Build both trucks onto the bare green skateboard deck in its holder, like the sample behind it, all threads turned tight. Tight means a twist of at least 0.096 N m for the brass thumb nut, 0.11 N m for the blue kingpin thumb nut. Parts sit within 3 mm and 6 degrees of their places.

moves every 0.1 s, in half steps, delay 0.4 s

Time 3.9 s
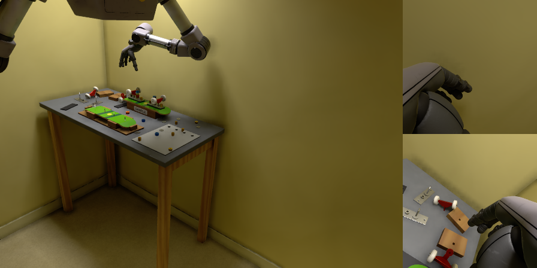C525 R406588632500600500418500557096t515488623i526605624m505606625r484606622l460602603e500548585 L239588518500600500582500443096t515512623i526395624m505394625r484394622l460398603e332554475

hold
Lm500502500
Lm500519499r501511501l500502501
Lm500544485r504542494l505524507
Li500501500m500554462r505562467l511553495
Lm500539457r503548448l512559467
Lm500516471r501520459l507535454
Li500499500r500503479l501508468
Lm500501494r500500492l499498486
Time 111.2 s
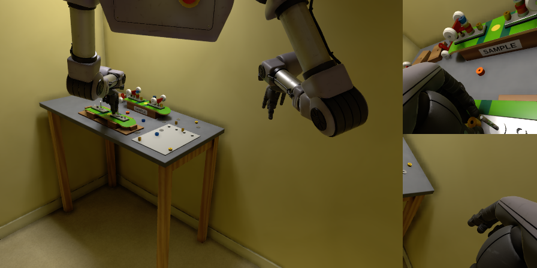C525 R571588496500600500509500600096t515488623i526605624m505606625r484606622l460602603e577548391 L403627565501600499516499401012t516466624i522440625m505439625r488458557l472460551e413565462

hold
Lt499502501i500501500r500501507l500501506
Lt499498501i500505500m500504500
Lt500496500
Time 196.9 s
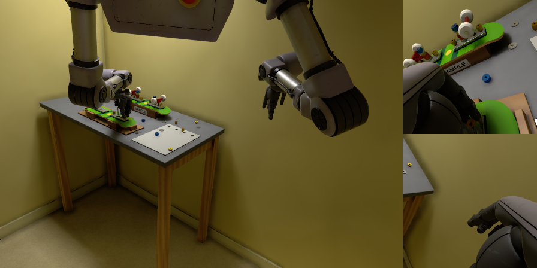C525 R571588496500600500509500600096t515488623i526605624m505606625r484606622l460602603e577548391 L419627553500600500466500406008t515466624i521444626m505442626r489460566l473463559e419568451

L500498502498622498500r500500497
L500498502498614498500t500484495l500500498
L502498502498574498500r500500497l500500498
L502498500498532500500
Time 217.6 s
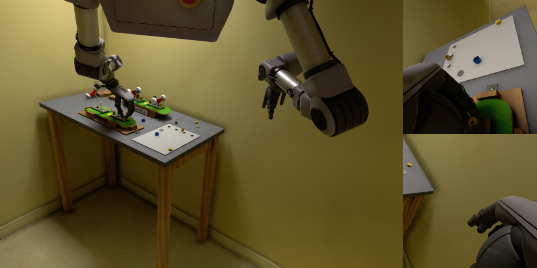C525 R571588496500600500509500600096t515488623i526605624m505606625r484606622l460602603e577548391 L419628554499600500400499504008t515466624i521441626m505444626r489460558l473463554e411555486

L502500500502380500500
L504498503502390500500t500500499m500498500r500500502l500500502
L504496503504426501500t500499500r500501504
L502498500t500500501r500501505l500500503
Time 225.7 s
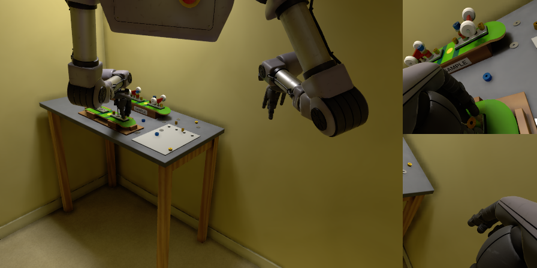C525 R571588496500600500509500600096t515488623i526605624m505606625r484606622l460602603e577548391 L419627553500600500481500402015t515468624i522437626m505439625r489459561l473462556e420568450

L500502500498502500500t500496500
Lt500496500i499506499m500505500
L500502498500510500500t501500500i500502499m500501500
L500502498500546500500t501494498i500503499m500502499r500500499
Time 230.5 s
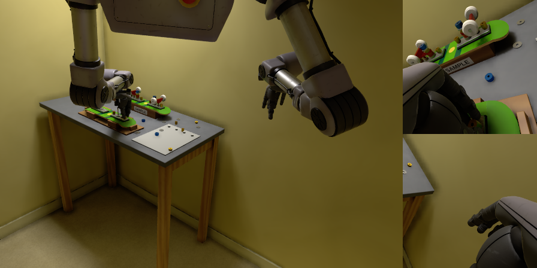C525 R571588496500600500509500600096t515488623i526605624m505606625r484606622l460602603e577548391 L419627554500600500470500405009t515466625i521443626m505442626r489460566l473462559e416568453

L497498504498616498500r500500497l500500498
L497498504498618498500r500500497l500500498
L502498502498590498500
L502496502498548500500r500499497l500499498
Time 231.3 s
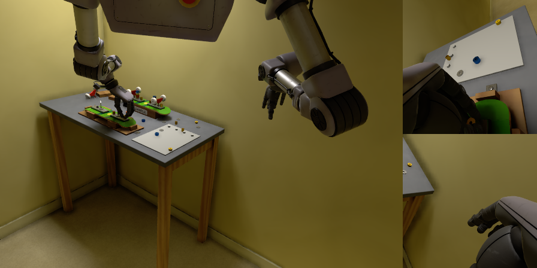C525 R570588496500600500509500600096t515488623i526605624m505606625r484606622l460602603e577548391 L418628553500600500401500517005t516463624i521444625m505442625r489460559l473462554e411554487

Lt499495498i500502499m500503499
L502498502500498500500t500499500i500501500m500500501r500501501l500501501
L502500502500474500500t501500500i500499500m500499500
L502500502500432500500
L502500500500400500500t500500499i500499499m500499499
L500500498500386500500m500498500
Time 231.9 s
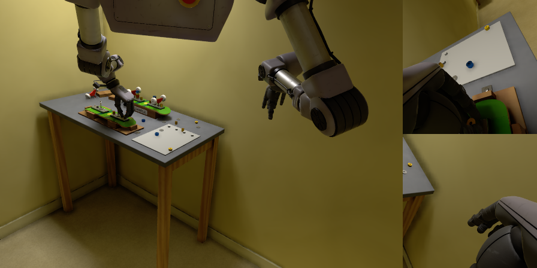C525 R570588496500600500509500600096t515488623i526605624m505606625r484606622l460602603e577548391 L418627553500600500403500524006t515464624i521444625m505442625r488458556l472461552e412553489

L502500500502384500500t500502500i500498500m500497500
L502500500502384500500t500502500m500498500
L502498500502384500500
L502500500502384500500i500499500r500500501l500500501
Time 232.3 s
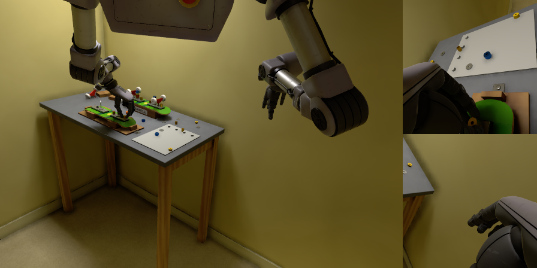C525 R570588496500600500509500600096t515488623i526605624m505606625r484606622l460602603e577548391 L419627554499600500401499485009t516465624i521442625m505441625r488459557l473462553e408559477

L502500500502410500500i500498500r500501505l500501503
L502500500502454500500t499500500r500501506l500501505
L498500500502486502500r500500506
L498500500t499501501l500500503
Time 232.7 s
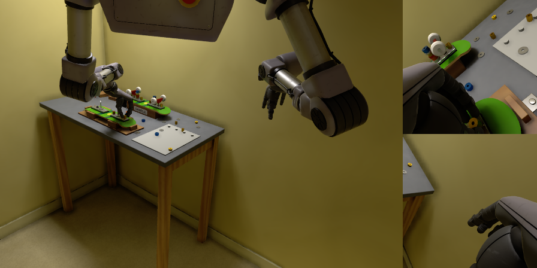C525 R570588496500600500509500600096t515488623i526605624m505606625r484606622l460602603e577548391 L419627554500600499443499418013t516468624i522440625m505439625r488459557l473462553e412566457

Lr500500502l500500502
Lt500498500i500504500m500502500
L500502500500502500500t500494500i500505500m500504501r500500501
Li499505500
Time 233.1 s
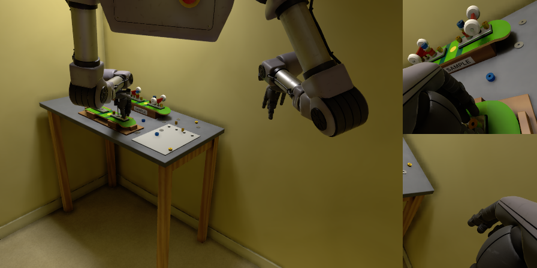C525 R570588496500600500509500600096t515488623i526605624m505606625r484606622l460602603e577548391 L419627554500600500481500402015t515468624i522438625m505439625r489460564l473463558e420568451

L500502500500502500500t500499500i499506500m500505500
L500500500500526500500t500501500i500501500m500506500
L498502498500568500500t501494499i500503499m500502499
L496502497500600500500t501487496i500504498m500503497r500500498l500500499
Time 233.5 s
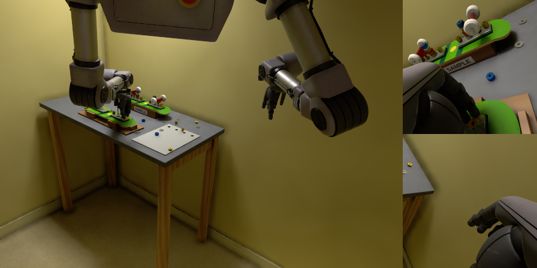C525 R570588496500600500509500600096t515488623i526605624m505606625r484606622l460602603e577548391 L419627554500600500480500402010t515466625i521441626m505441626r489460566l473463559e420568451

L498502500500612500500t502482494i499508497m500505496r500500497l500500497
L498500500500614500500t501483494i499509496m500506497r500500497
L498498502498616500500i499510496r500500497l500500497
L498498502498616500500r500500497
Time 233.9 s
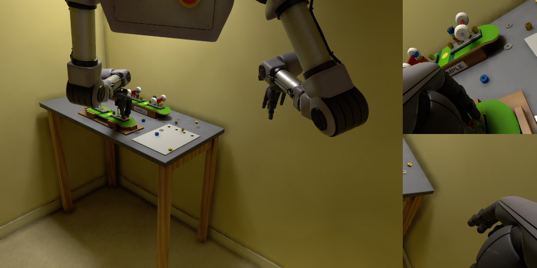C525 R570588496500600500509500600096t515488623i526605624m505606625r484606622l460602603e577548391 L419627554499600500452500412007t515465625i521443626m505444626r489460566l473463559e412566456

L498500502498616498500r500500497l500500498
L500498500498592498500
L502498500498550500500r500499497l500499498
L502498498
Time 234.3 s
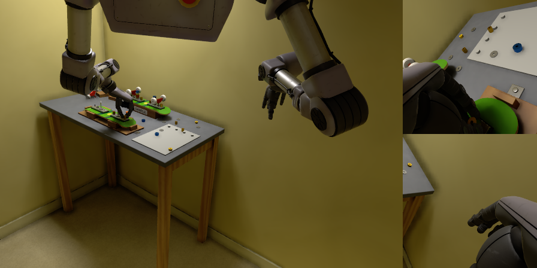C525 R570588496500600500509500600096t515488623i526605624m505606625r484606622l460602603e577548391 L419628553499600500407499463005t516463624i521443625m505444625r489460562l473463556e407562470

hold
Lt500489497i499507498m500504499r500499498l500499498
hold
Lm500504498r500499499
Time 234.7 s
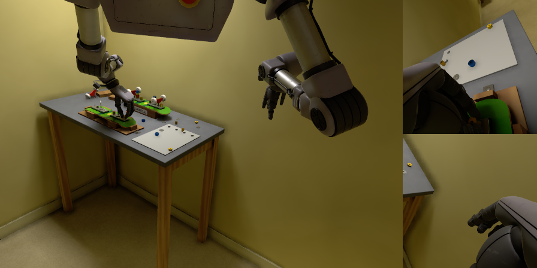C525 R570588496500600500509500600096t515488623i526605624m505606625r484606622l460602603e577548391 L418628554500600501403500524005t515463624i521443625m505444625r488459558l473462553e412553489

Lt500494498i500504499m500502499
L500500502t500500499i500500499m500500499r500501501l500500501
L500500502500474500500i500499500m500499500r500501501
L500500502500432500500t500501500
L500500498500400500500i500499500m500499500
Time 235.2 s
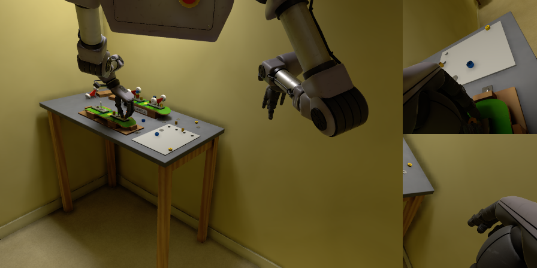C525 R570588496500600500509500600096t515488623i526605624m505606625r484606622l460602603e577548391 L419627553500600500403500524005t515464625i521443626m505444625r488458556l472461551e412553489

L502500498500390500500t500501500m500499500
L502500498502388498500t500504500i500497499m500496500
L502500498502386498500
L502500498502382500500t500502500r500500501l500501501
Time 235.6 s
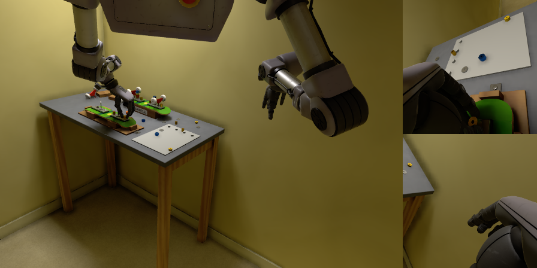C525 R570588496500600500509500600096t515488623i526605624m505606625r484606622l460602603e577548391 L419627554499600500400499494009t515466625i522440626m505442625r488459557l472461552e410556483

L504500501502384500500r500501505l500501504
L504500503502408500500r500501505l500501505
L502500500502452500500i500501500r500501506l500501505
Lt500499500r500500504
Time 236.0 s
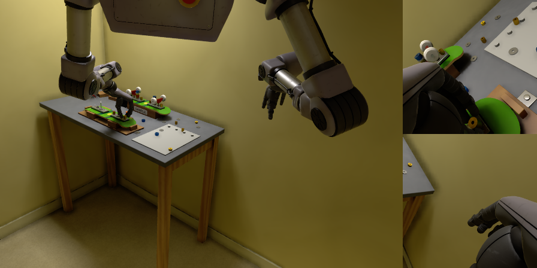C525 R570588496500600500509500600096t515488623i526605624m505606625r484606622l460602603e577548391 L419627554500600499442499418017t515469625i522437625m505438625r488459557l473461552e411566457

L498500500r500500503l500500502
Lr500500502
hold
hold
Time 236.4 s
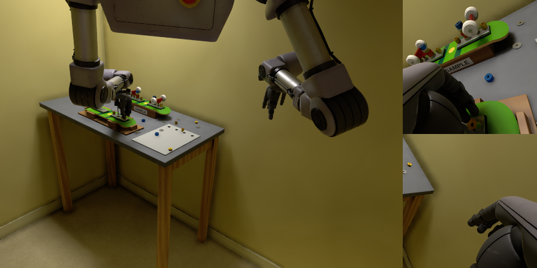C525 R570588496500600500509500600096t515488623i526605624m505606625r484606622l460602603e577548391 L419627554501600500480500402016t515469625i522438625m505438625r489460564l473463558e420568451

L500502500
hold
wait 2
Lt500496500i500503500m500504500
L500500498t500495500i500504500m500505500
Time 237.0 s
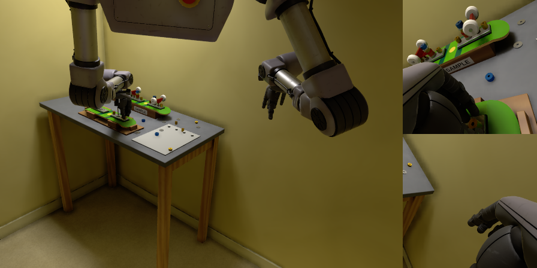C525 R570588496500600500509500600096t515488623i526605624m505606625r484606622l460602603e577548391 L419627554500600500480500402015t515468625i522438625m505438625r489460566l473462559e420568451

L500500498500502500500t500495500i500504500m500506500
L500500500500510500500t500500499i500505500m500506500
L498502500500546502500i500505500m500501499
L498502498500584502500t500493498i500501499m500503498
L496500497500606500500t501484496i500503498m500505497r500500498l500500498
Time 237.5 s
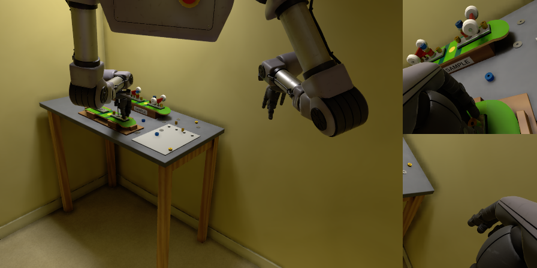C525 R570588496500600500509500600096t515488623i526605624m505606625r484606622l460602603e577548391 L419627554500600500480500402009t515465625i521441625m505442626r489460566l473462559e420568451

L496500499498614498500t502478493i499507497m500508496r500500497
L498500502498616498500t502479492i499510496m500509495r500500497l500500497
L500500502500614498500r500500497
L498500502500616500500t501481493m500510496r500500497l500500498
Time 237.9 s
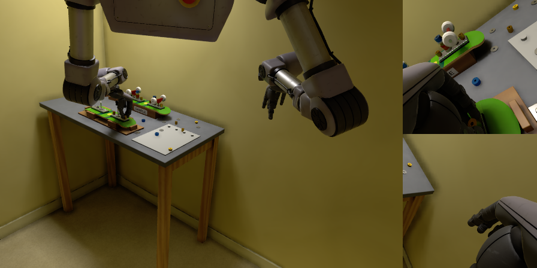C525 R570588496500600500509500600096t515488623i526605624m505606625r484606622l460602603e577548391 L419628553499600500437499423006t515464624i521442625m505444625r489460565l473462559e411566457

L498498500498608500500r500500497l500500498
L500498500498572500500
L500498500498532500500r500499497l500499498
hold
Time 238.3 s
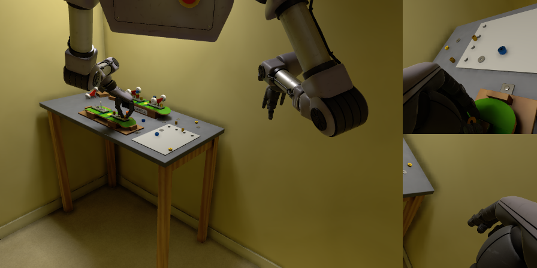C525 R570588496500600500509500600096t515488623i526605624m505606625r484606622l460602603e577548391 L419628553499600501402499482004t516462624i521442625m505444625r489460562l473462556e407561472

Lt500487496i499507498m500506497r500499498l500499498
Lr500499498l500499498
hold
Lm500507497r500499499l500499499
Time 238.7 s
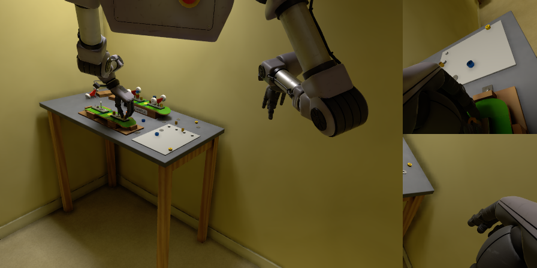C525 R570588496500600500509500600096t515488623i526605624m505606625r484606622l460602603e577548391 L418628553500600501403500524005t515463624i521442625m505444625r488459558l473462554e412553489

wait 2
Lt500493498i500504499m500504499
L502500502500492500500t500501500i500501500m500501500
L502500500500454500500i500499500m500499500
L500500498500414500500
L501500496500394500500t499500500i500499500m500498500
L502500498500388500500t500501500i500499500
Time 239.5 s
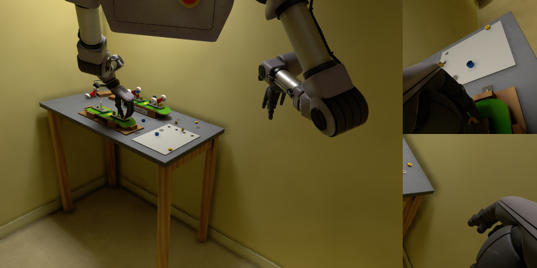C525 R570588496500600500509500600096t515488623i526605624m505606625r484606622l460602603e577548391 L419627554500600500402500522007t515464625i521442626m505443626r488458556l472460551e412553489

L502500500502386498500t500504499i500496499m500496499
L502500498502386498500
L502500500502384500500i500498500r500501503l500501502
L502500502502394500500t500501500r500501505l500502505
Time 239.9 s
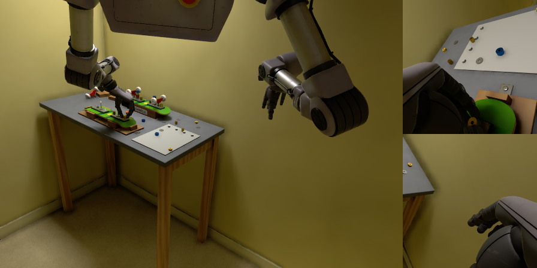C525 R570588496500600500509500600096t515488623i526605624m505606625r484606622l460602603e577548391 L419627554499600499406499466010t515466625i522440626m505441626r488458556l472460551e407560474

L502498500502428500500r500501505l501502505
L500500500502472502500t500499500i500501500m500501500r500501506l500501505
L498500502r500501505
Lr500501504l500500502
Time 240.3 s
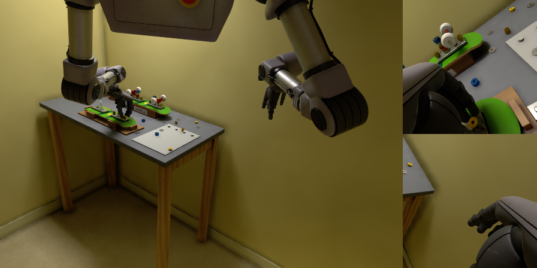C525 R571588496500600500509500600096t515488623i526605624m505606625r484606622l460602603e577548391 L419627554501600499468499405017t515469624i522437625m505437625r488459559l473461554e417568452

hold
Ll500500501
hold
L500502498
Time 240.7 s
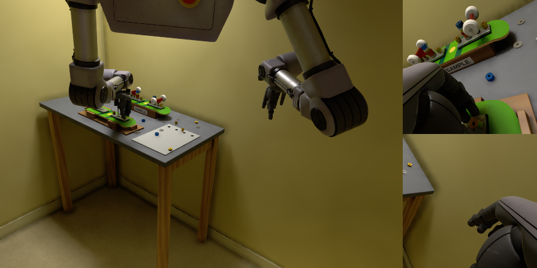C525 R570588496500600500509500600096t515488623i526605624m505606625r484606622l460602603e577548391 L419627554500600500480500402016t515468624i522438625m505438625r489460565l473462558e420568451

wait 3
Lt500498500i500504500m500503500
Lt500496500i500505500m500505500
L498500500500502500500i499506500m500505500
L498500500500510500500t500496500i499506500m500505500
L498502498500546500500t500498499i500503499m500502499
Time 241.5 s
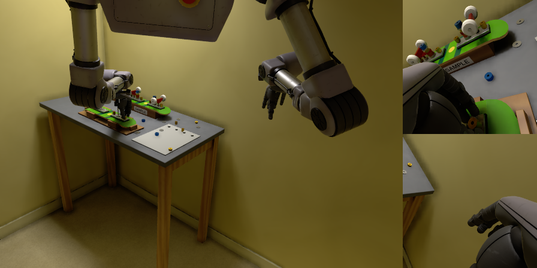C525 R570588496500600500509500600096t515488623i526605624m505606625r484606622l460602603e577548391 L419627553500600500479500402015t515468624i522438625m505438625r489460566l473462559e420568451

L498502498500584500500t501490497i500505498m500504498r500500498l500500499
L496500499498608500500t502483494i499508496m500507496r500500497l500500497
L498500500498612500500t502482493i499510496m500508496r500500497
L498500500500612498500t502482494i499512496m500509496r500500497l500500498
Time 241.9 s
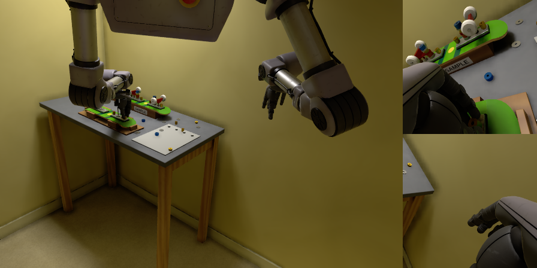C525 R571588496500600500509500600096t515488623i526605624m505606625r484606622l460602603e577548391 L419627554500600500474500403008t515466624i521443626m505443626r489460566l473462559e417568452

L498500500500614498500i499511496r500500497l500500498
L498500502498614500500r500500497l500500498
L498500502498606500500t501482493r500500497l500500498
L500498500498570498500
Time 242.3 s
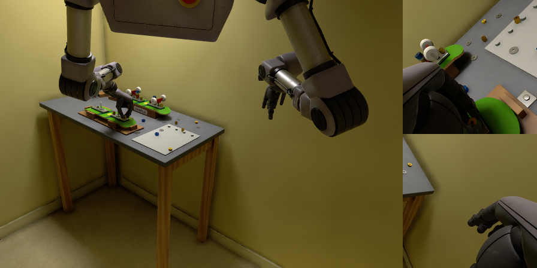C525 R570588496500600500509500600096t515488623i526605624m505606625r484606622l460602603e577548391 L419628553499600500422499438005t515463624i521443625m505444625r489460563l473462557e408564462

Lr500499498l500499498
hold
Lt501488496i499508497m500506497r500499498l500499498
Lr500499499
